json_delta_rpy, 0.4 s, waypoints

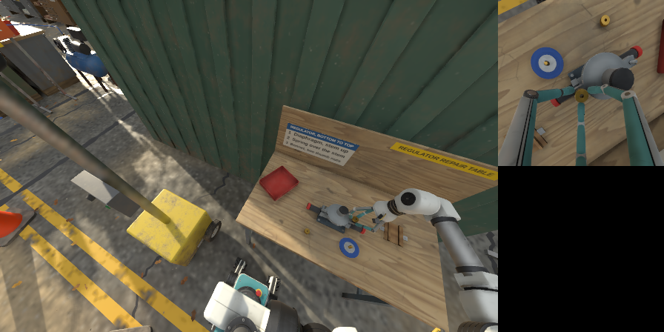R 571 -346 119, 1 21 -98, 88 47 11, 31, tips 0 -22 199, 19 11 199, -19 12 199. Base. Camera 117 20 945, 52 25 -82, 42 -91 -1

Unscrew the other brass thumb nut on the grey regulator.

{"arm": {"position": {"x": 0.0, "y": 0.1, "z": 0.0}, "rotation": {"roll": -0.9, "pitch": -1.7, "yaw": 8.9}, "grip": 0.13, "thumb": {"thumb_x": 0.0, "thumb_y": 6.3, "thumb_z": -0.9}, "index": {"index_x": -5.9, "index_y": -3.4, "index_z": -0.9}, "middle": {"middle_x": 6.2, "middle_y": -4.3, "middle_z": -1.5}}}
